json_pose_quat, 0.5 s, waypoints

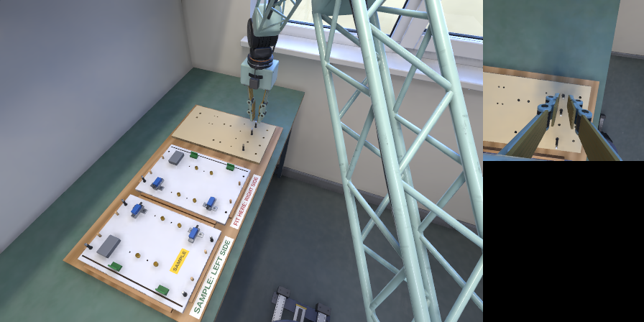R 801 473 97, 0 0 -100, 0 -100 0, 22. Camera 51 239 750, 59 24 -78, 38 -93 0
{"arm": {"position": [0.801, 0.473, 0.097], "rotation": [0.001, -1.000, 0.002, 0.002], "gripper": 0.022}}

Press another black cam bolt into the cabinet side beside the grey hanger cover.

{"arm": {"position": [0.801, 0.474, 0.079], "rotation": [0.000, -1.000, 0.003, 0.000]}}
